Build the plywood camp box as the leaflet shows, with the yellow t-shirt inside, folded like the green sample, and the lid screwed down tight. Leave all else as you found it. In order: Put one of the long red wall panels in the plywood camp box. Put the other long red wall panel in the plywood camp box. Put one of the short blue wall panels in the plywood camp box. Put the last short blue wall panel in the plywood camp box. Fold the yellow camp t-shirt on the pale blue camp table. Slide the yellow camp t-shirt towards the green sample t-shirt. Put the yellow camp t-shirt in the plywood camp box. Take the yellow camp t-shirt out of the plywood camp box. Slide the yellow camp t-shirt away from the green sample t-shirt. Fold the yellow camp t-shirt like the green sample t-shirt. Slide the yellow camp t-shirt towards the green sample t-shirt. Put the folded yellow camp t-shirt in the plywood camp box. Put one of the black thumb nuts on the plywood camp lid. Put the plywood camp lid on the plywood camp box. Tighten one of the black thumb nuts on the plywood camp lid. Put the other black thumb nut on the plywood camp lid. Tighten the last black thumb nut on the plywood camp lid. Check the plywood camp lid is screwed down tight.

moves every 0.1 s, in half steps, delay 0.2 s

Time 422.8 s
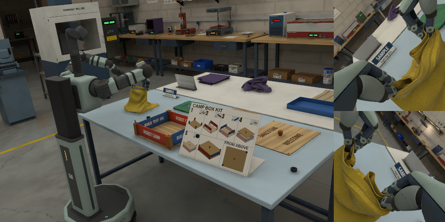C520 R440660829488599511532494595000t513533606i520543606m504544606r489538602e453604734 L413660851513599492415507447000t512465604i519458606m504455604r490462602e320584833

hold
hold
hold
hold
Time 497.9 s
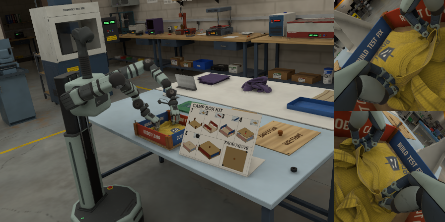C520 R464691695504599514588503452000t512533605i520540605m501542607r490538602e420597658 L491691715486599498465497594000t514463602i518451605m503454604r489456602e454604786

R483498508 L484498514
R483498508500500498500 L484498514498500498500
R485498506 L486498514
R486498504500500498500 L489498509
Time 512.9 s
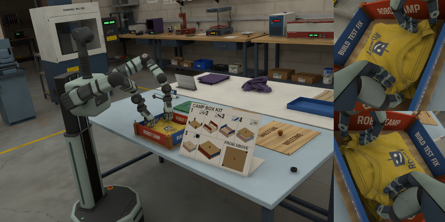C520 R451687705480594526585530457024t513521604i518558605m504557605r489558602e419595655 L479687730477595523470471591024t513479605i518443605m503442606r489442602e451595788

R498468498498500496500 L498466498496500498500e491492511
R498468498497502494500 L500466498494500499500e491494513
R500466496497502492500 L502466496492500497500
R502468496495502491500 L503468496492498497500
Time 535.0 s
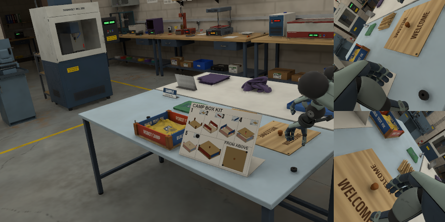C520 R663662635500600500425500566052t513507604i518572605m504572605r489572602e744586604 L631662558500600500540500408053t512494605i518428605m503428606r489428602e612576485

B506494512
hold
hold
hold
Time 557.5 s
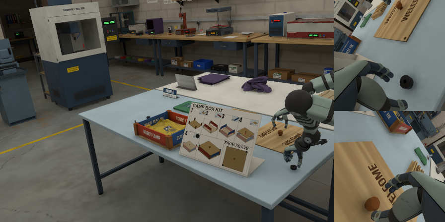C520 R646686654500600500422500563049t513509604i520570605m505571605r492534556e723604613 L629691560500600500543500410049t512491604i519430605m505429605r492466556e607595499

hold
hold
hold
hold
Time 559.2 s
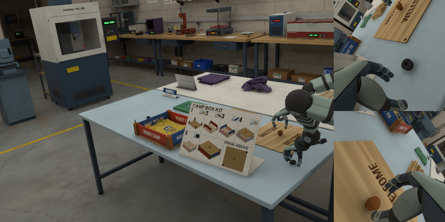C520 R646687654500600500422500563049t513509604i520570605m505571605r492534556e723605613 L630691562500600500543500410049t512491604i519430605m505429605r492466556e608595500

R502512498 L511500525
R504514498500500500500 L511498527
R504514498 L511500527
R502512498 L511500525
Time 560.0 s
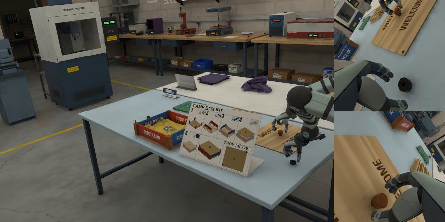C520 R647693654500600500423500563049t513509604i520570605m505571605r492534556e722608614 L634692574500600500543500410049t512491604i519430605m505429605r492466556e613595512

R500504498 L503512506
R502502498
hold
R502498498
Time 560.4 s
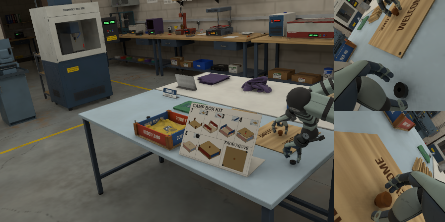C520 R647696654500600500423500563049t513509604i520570605m505571605r492534556e721610614 L635695576500600500543500410049t512491604i519430605m505429605r492466556e614598515

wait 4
R500496496
hold
hold
hold
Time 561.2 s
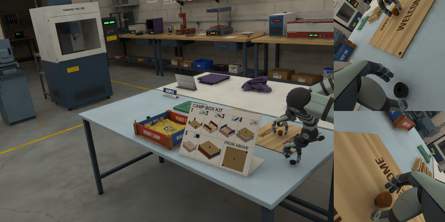C520 R647696654500600500423500563049t513509604i520570605m505571605r492534556e721610614 L635695576500600500543500410049t512491604i519430605m505429605r492466556e614598515

L500502500
L500506500
L500510498
L500512498
L500514498
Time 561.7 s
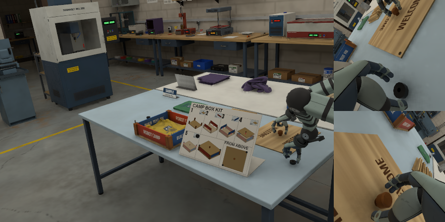C520 R647695654500600500423500563049t513509604i520570605m505571605r492534556e721610614 L634696576500600500543500410049t512491604i519430605m505429605r492466556e614598516

L500514498
L500510500502500500500
L500506500
L500504498
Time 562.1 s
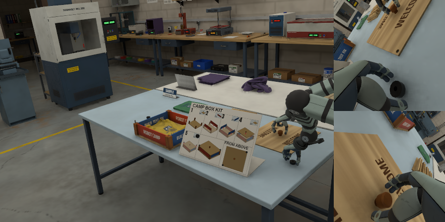C520 R647695654500600500423500563049t513509604i520570605m505571605r492534556e721610614 L634699576500600500543500410049t512491604i519430605m505429605r492466556e614601516

hold
hold
hold
Rt500503500i500497500m500497500 Lt500497500i501503500m500503500
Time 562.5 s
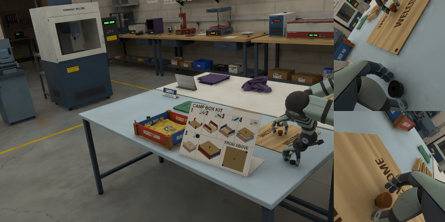C520 R647695654500600500423500563049t513509604i520570605m505571605r492534556e721610614 L634700577500600501543500410049t512491604i519430605m505429605r492466556e614602516

Rt500505500i500495500m500495500 Lt500495500i500505500m500505500
Rm500495500 Li500505500m500505500
Rt500504500i500495500m500495500 Lt500496500i500505500m500505500
Rt500504500i500495500m500495500 Lt500496500i500505500m500505500
Rt500504500i500494500m500495500 Lt500496500i500505500m500505500
Rt500504500i500494500m500495500 Lt500496500i500505500m500505500
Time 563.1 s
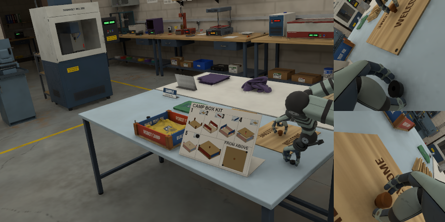C520 R647695654500600500423500563039t513513605i520565606m505565605r492534556e721610614 L634700577500600501543500410039t512487605i520435605m505435605r492466556e614602516

Rt500504500i500494500m500495500 Lt500496500i500505500m500505500
Rt500504500i500494500m500495500 Lt500496500i500505500m500505500
Rt500504500i500494500m500495500 Lt500495500i500505500m500505500
Rt500505500i500494500m500499500 Lt500500499i500501500m500505500
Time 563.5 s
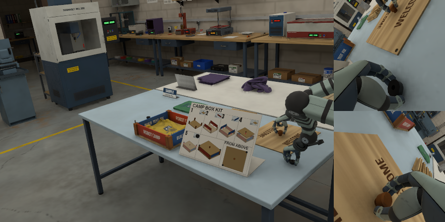C520 R647695654500600500423500563028t513518605i520558606m505559605r492534556e721610614 L634700577500600501543501410028t513482605i520442605m505441605r492466556e614602516

Rt500504499i499497499m500498499 Lt500501500m500505500
Rt501514496i498493497m500494497r500500498 Lt500497500i500502500m500501500
Rt502522493i498489496m499489496 Lt501486497i499507498m500503498r500500499
Rt502518495i499491497m500491497r500500497 Lt502477494i499511497m500506497r500500497
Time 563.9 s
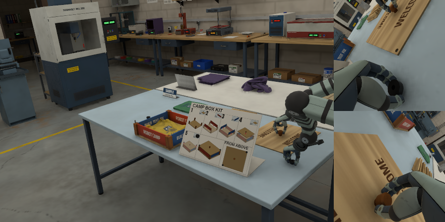C520 R646695654500600500423500563023t513520605i521554606m505557606r492534556e721610614 L634700577500600501543501410025t512482604i520444606m505446606r492466556e614602516

Lt503476493i498512496m499509496
Rt502518495i498491497r500500498 Lt503477493i498513496m499510496
Rr500500498 Li498514496r500500498
Rt502519494r500500498 Lt504477492r500500498
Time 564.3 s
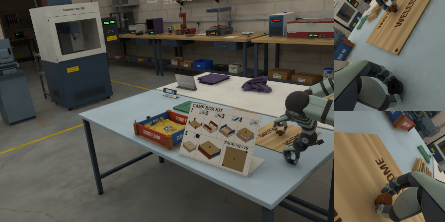C520 R647695654500600500423500563021t513521604i521553605m505556605r492534553e721610614 L634700577500600501543500410020t512478604i520444606m505447605r492466553e614602516

Ri498490497r500500498 Lt504476492i498514495r500500498
Rt502520494m499491497r500500498 Li498515495r500500498
Rm499490496r500500498 Lt504476491r500500498
Rt502521493r500501498 Lt504475491m500509496r500500498
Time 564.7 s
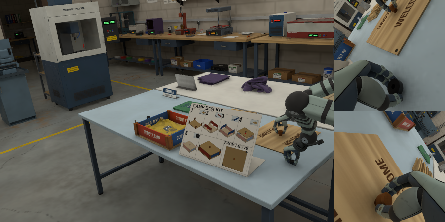C520 R647695654500600500423500563021t513521604i520553605m506556605r492534551e721610614 L634700577500600501543500410020t512478604i520444606m505448605r492466551e614602516

Ri499489496 Li497515495r500499498
Rt503522493r500501499
Rm500489496r500501499
hold
Rt503523492r500501499 Lr500499499
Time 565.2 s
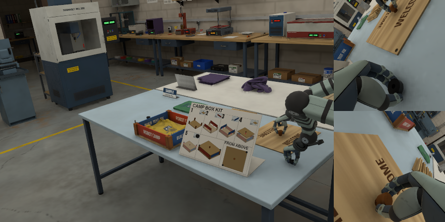C520 R647695654500600500423500563020t512522604i521553605m505556605r492535548e721610614 L634700577500600501543500410019t512478604i521445606m505448605r492465548e614602516

Ri497489496m500489495
Rt503524491m500488495
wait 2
R502494498 L502494498
R502488498 L502486498
R502480498 L502478498e497492492
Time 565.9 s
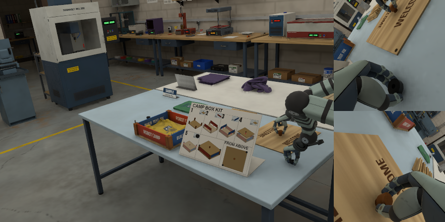C520 R647695654500600500423500563020t512522604i520553605m505556605r492536547e721610614 L634700577500600501543500410019t512478604i521445606m505448605r492464547e614602516

R502474498 L500474496t505475491i497516494
R500472496 L499472494498500500500
R500472496 L501472494
R502472496 L501474492
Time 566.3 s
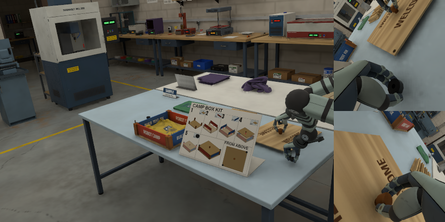C520 R647692654500600500423500563020t513522604i520553605m505556605r492536547e722608614 L634695577500600500543500410019t512478604i521445606m505448605r492464547e613599515

R503474496e508494501 L499474488
R503476496 L498474484
R505476495 L498476482
R505474493 L500478482
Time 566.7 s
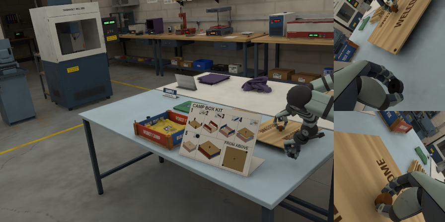C520 R647688653500600500423500563020t513522604i520553605m505556605r492536547e723605614 L634690575500600500543500410019t513478604i521444606m505448605r492464547e614595513

R505476491 L500476482
R505476491 L498476482
R505476493 L498478482
R505480493 L500482486
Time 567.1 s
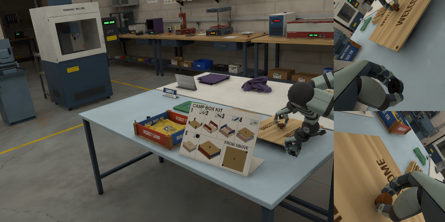C520 R648684652500600500423500563020t513522604i520553605m505556605r492536547e725603614 L633685571500600500543500410019t513478604i521444606m505448605r492464547e613591509

R503486494 L499486490
R502490498 L499492494
R502494498
hold
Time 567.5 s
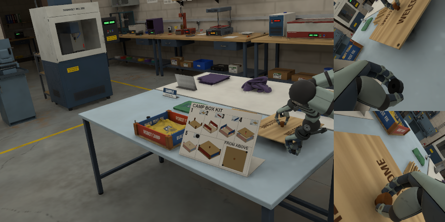C520 R648681652500600500423500563020t513522604i520553605m505556605r492536547e726600614 L633682569500600500543500410019t513478604i521444606m505448605r492464547e613588505

hold
R505486491 L505490495
R510478485 L507480495
R517468478 L509470495500502500500
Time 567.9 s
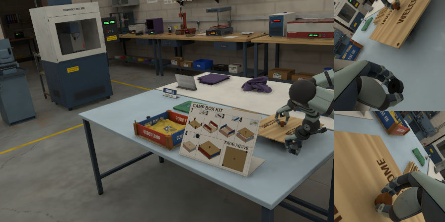C520 R648680651500600500423500563020t513522604i520553605m505556605r492536547e727600614 L632682569500600500543500410019t513478604i521444606m505448605r492464547e613588505

R523462473 L511464495
R523458471 L513462494500502500500e502482486
R523458471500498500500 L513460494502504500500
R521460471 L511460495
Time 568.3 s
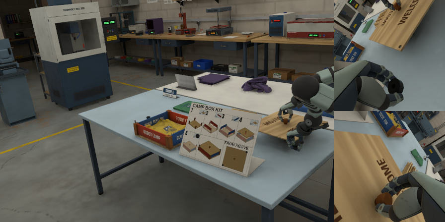C520 R652674647500600500423500563020t513522604i520553605m505556605r492536547e731595614 L634675568500600500542500409019t513478604i521444606m505448605r492464547e614584503

R521460471 L511460495500502500500
R521458471 L511460495
R523458471500498500500 L513460494500502500500t503475491i497517494m500508497
R523460471 L513460494500504500500
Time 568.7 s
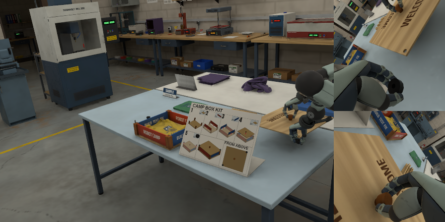C520 R656666641500600500422500563020t513522604i520553605m505556605r492536547e737589613 L637667568500600500540500409019t513478604i521444606m505448605r492464547e616579500

R521462471 L511462495
R517468476 L509468495500502500500
R512476482 L505478495500502500500
R507486491 L504488498
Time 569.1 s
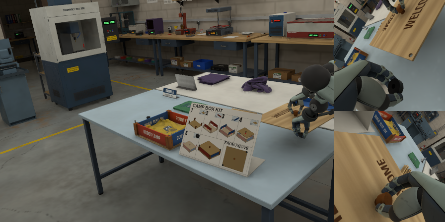C520 R661659635499600500422500562020t513522604i520553605m505556605r492536547e743584611 L639659567500600500539500408019t512478604i521445606m505448605r492464547e618573496

R503492496
hold
hold
hold
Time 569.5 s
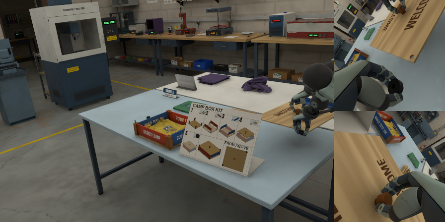C520 R662657634500600500422500562020t513522604i520553605m505556605r492536547e745582610 L640657567500600500538500407019t512478604i521445606m505448605r492464547e619572495

R500496498502498500500 B494504500
R500496498 B485511500
B475518500
B466524500
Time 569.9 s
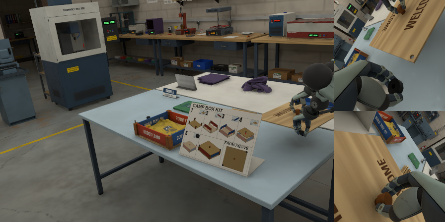C520 R662657633500600500421500562020t513522604i520553605m505556605r492536547e745582609 L640657566500600499538499407019t512478604i521445606m505448605r492464547e619572494

B457530500
B452534499
B449536499
B448537500
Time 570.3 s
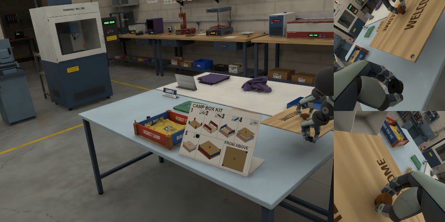C520 R665657613500600500421500561020t513522604i520553605m505556605r492536547e748581592 L643657546500600500538500407019t512478604i521445606m505448605r492464547e622571476

B450536500
B454533500
B459529500
B466524500
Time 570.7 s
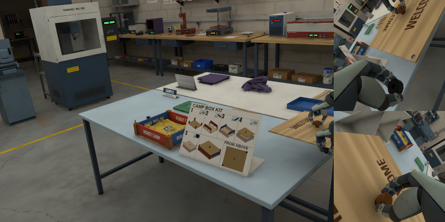C520 R668657586500600500421500562020t513522604i520553605m505556605r492536547e751582565 L646657518500600500538500407019t512478604i521445606m505448605r492464547e625572450

B476518499
B486510500
Lt505475491i497518493 B496504500
B501505500
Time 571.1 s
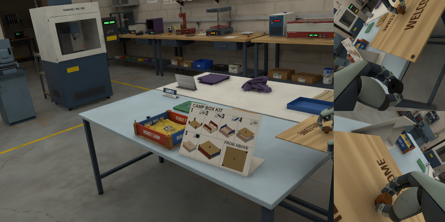C520 R670656569500600501421499562020t513522604i520553605m505556605r492536547e753582547 L648656502500600500538500407019t512478604i521445606m505448605r492464547e627572432

B502512500
B501520500
B501527500
B501534500
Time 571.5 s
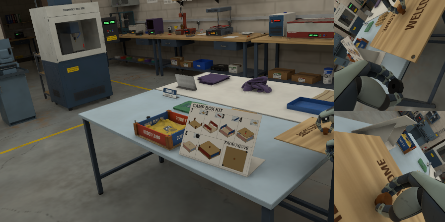C520 R668658569500600500421500562020t513522604i520553605m505556605r492536547e751582544 L645657502500600499538499407019t513478604i521445605m505448605r492464547e625572429

Rt501523492 B502540500
B503547500
B503552500
B503555500
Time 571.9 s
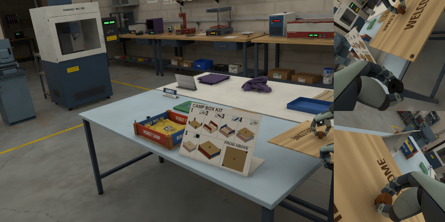C520 R655657557500600500421499562020t513522604i520553605m505556605r492536547e740582535 L633657490500600500538500407019t513478604i521445605m505448605r492464547e614572420

B504559500
B504564500
B504567500
B504568501
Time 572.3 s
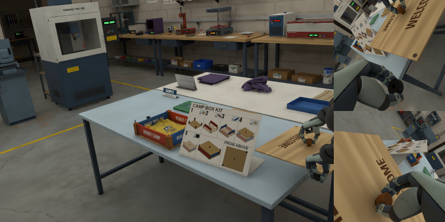C520 R636657542500600500421500562020t512522604i520553605m505556605r492536547e721582520 L614657475500600500538500407019t513478604i521445605m505448605r492464547e595572405

B504570501
B504571500
B504571500
B504570500
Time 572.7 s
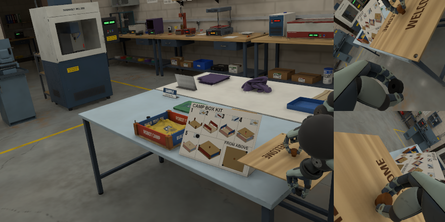C520 R612657523500600500421500562020t512522604i520553605m505556605r492536547e698582502 L590657456500600500538500407019t513478604i521445605m505448605r492464547e572572386

B504568500
B504564500
B504561500
B504558500
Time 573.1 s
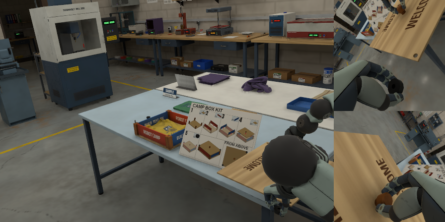C520 R588657504500600500421500562020t512522604i520553605m505556605r492536547e674582483 L566657437500600500538500407019t513478604i521445605m505448605r492464547e548572367

B503552500
B503547501
B502542500
B502537500
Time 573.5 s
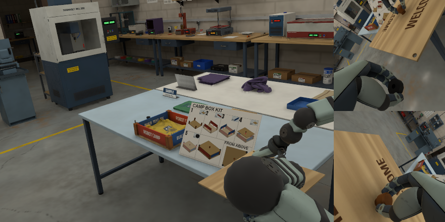C520 R569657489500600500421500562020t512522604i520553605m505556605r492536547e655582467 L547657422500600500538500407019t513478604i521445605m505448605r492464547e529572352

Lt503475491m501507497 B502530500
B502522500
B501515500
B500508500
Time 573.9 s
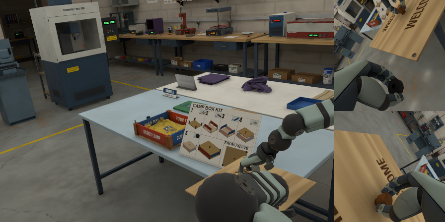C520 R557657479500600500421500562020t512522604i520553605m505556605r492536547e642582457 L535657412500600500538500407019t512478604i521445605m506448605r492464547e516572341

Rt503523491m500487494 B501502500
B502500500
B505500500
R500496498 B508500500
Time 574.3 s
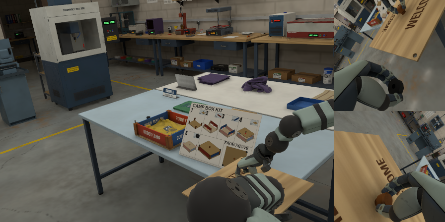C520 R555657478500600500421500562020t512522604i520553605m505556605r492536547e639582454 L533657411500600500538500407019t512478604i521445605m506448605r492464547e513572339

B510500500
B512501500
B515501500
B518501500
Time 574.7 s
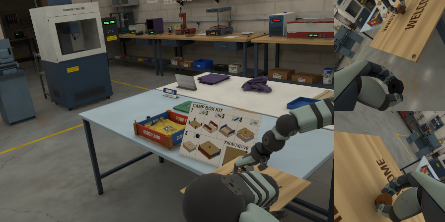C520 R553657481500600500421500562020t513522604i520553605m505556605r492536547e636582457 L531657414500600500538500407019t512478604i521445605m506448605r492464547e511572341

B521500501
Lt505475491i496518493m499507498 B523500501
B525500500
B527501500
